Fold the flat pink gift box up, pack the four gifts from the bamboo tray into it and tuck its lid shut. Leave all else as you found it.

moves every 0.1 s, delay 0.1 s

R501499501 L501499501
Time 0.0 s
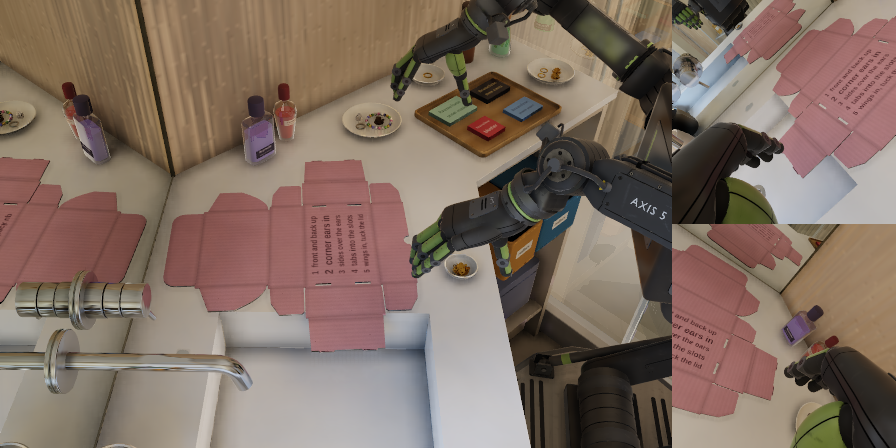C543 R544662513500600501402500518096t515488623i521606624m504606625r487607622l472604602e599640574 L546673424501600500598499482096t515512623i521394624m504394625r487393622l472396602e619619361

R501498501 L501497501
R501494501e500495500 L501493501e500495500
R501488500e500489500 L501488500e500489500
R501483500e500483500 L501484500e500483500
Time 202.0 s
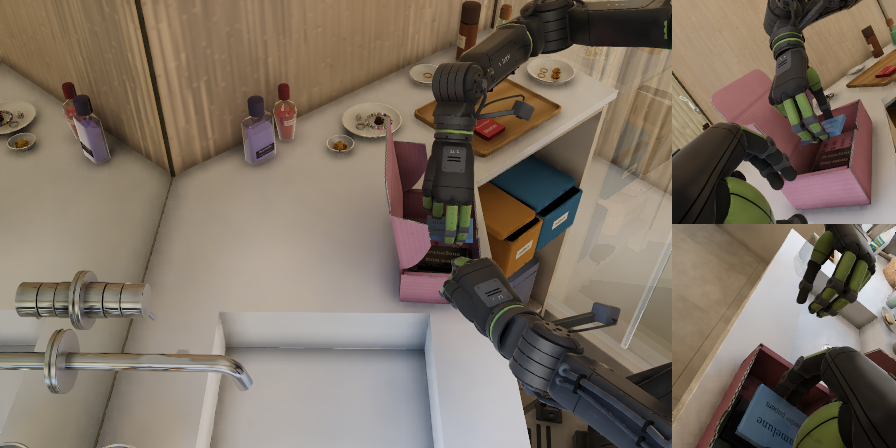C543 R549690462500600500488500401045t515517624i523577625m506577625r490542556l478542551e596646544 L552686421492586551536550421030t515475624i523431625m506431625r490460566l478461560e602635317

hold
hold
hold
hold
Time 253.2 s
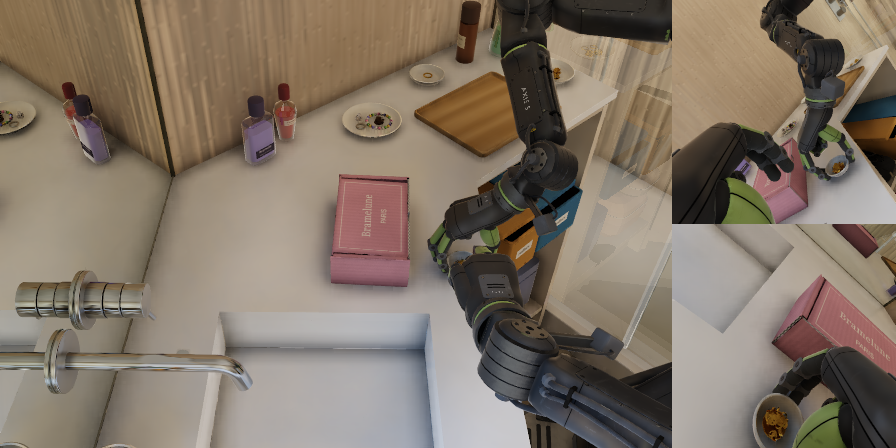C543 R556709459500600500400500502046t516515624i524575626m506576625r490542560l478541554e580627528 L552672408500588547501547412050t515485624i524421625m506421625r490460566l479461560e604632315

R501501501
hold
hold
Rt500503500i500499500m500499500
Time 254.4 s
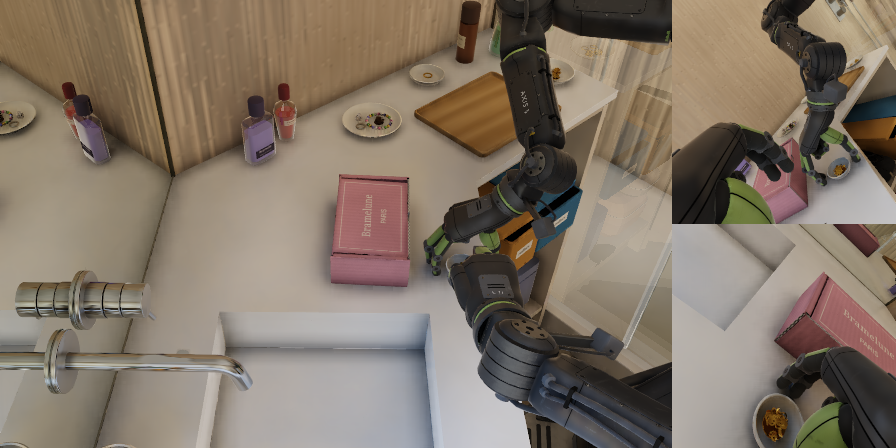C543 R556709459500600500400500502069t515505624i524589626m506588625r490541563l479540557e580627528 L552672408500588547501547412050t515485624i524421625m506421625r490460566l479461560e604632315

R501480501l500500502
R502470504r500500502
R504464511e505474514
R506461519t500499500i500501500m500501500l500499501e511469522
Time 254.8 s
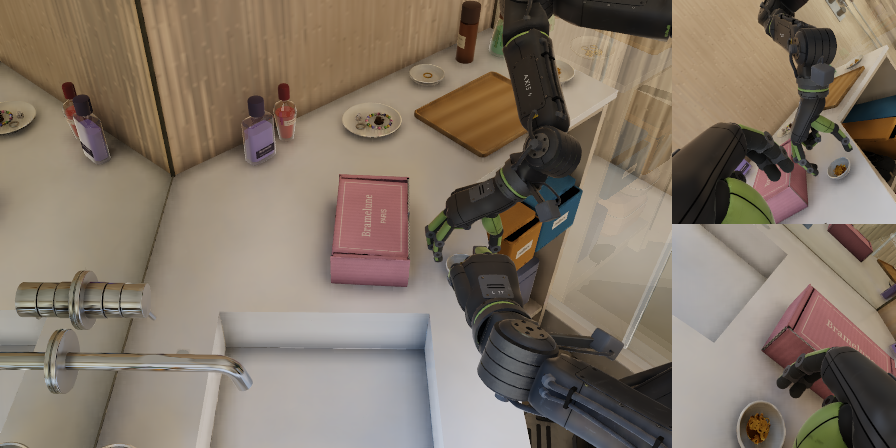C543 R556698461500600500400500502069t515505624i524589626m506589625r490541565l478540559e582619532 L552672408500588547501547412050t515485624i524421625m506421625r490460566l479461560e604632315

R508460527r500499501e518470529
R509460531t500498500m500502500e524471533
R509459532i499501499e528470531
R509462530i499502500m500502500e530475529
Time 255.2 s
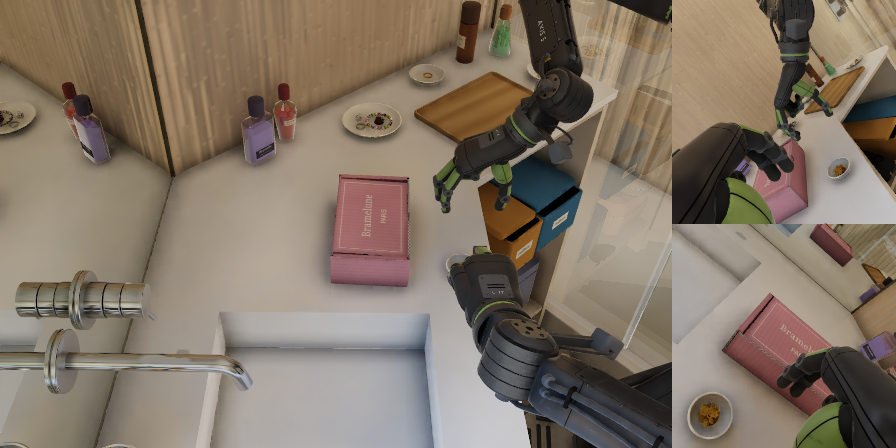C543 R560680474500600500400500502072t515503624i524590626m506590625r490540566l478539560e592606546 L552672408500588547501547412050t515485624i524421625m506421625r490460566l479461560e604632315

R507466526e530479527
R505476518i500501500e522486517
R503489508
hold
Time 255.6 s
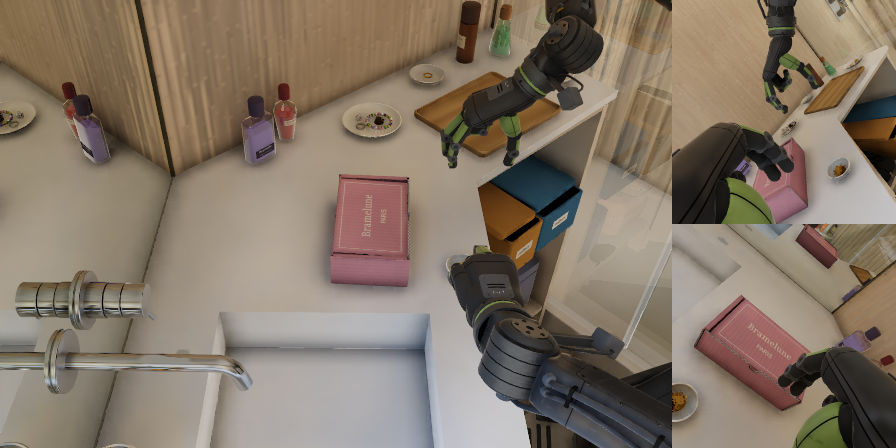C543 R562670481500600500400500502074t515503624i523591626m506591625r490540566l478539560e602600553 L552672408500588547501547412050t515485624i524421625m506421625r490460566l479461560e604632315

hold
R501499501
hold
hold
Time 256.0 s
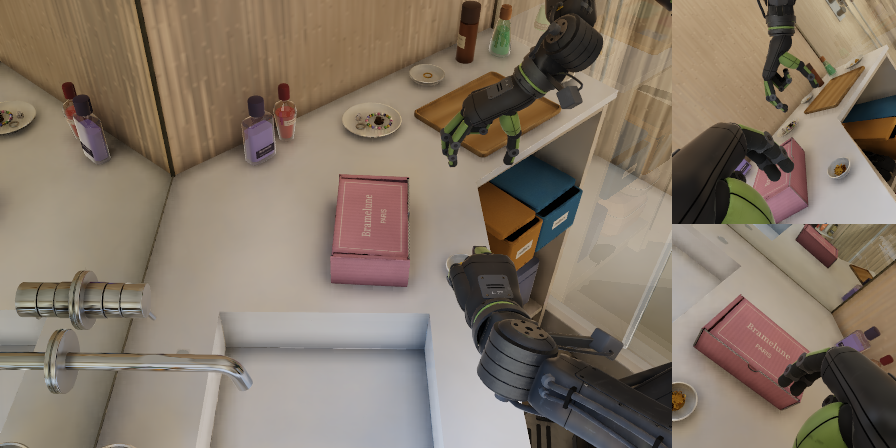C543 R561670481500600500400500502074t515503624i523591625m506591625r490540566l478539560e602600554 L552672408500588547501547412050t515485624i524421625m506421625r490460566l479461560e604632315

hold
hold
hold
hold
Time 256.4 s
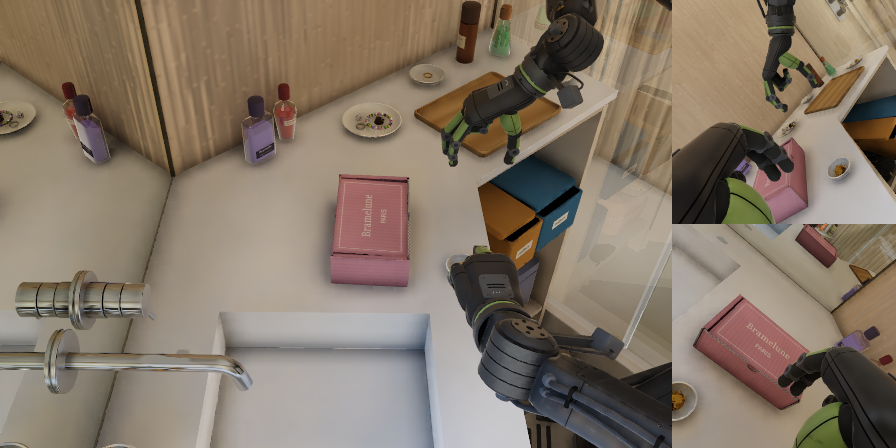C543 R562670481500600500400500502074t515503624i523591625m506591625r490540566l478539560e602600554 L552672408500588547501547412050t515485624i524421625m506421625r490460566l479461560e604632315

hold
hold
hold
hold
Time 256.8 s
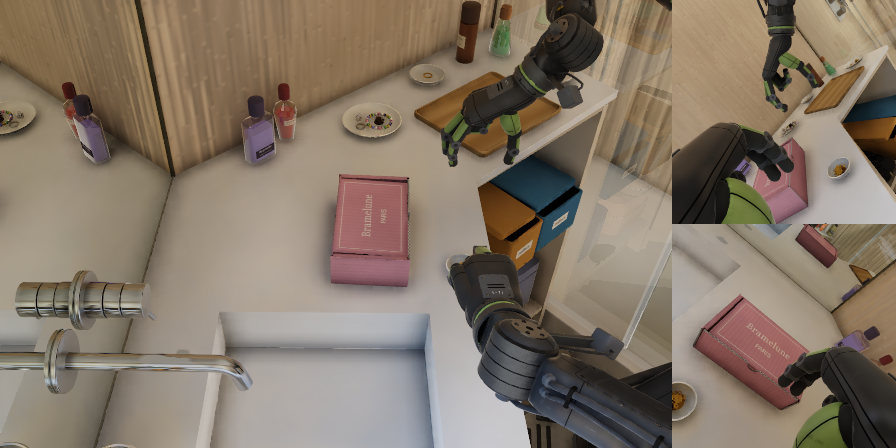C543 R562670481500600500400500502074t515503624i523591625m506591625r490540566l478539560e602600553 L552672408500588547501547412050t515485624i524421625m506421625r490460566l479461560e604632315

hold
hold
hold
hold
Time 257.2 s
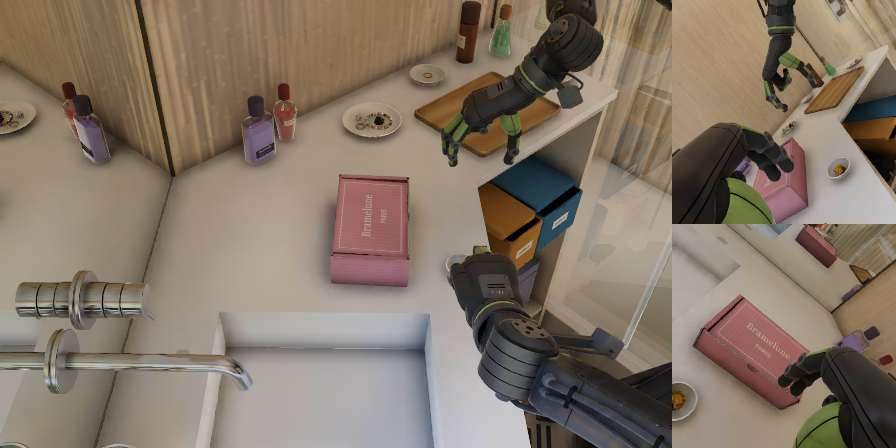C543 R562670481500600500400500502074t515503624i523591625m506591625r490540566l478539560e602600553 L552672408500588547501547412050t515485624i524421625m506421625r490460566l479461560e604632315

done
